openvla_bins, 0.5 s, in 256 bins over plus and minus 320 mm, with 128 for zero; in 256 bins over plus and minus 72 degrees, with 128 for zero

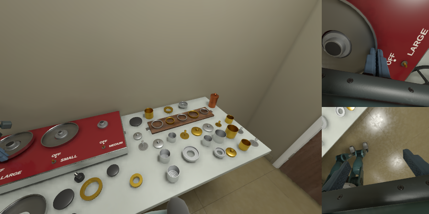R 433 30 271, 0 80 61, 99 7 -8, 110. L -652 208 528, 4 80 60, 46 52 -72, 3. Base. Camera 572, 0 -80 -60

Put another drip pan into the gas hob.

128 128 128 128 128 128 255 128 129 129 128 128 127 41 128 128 128
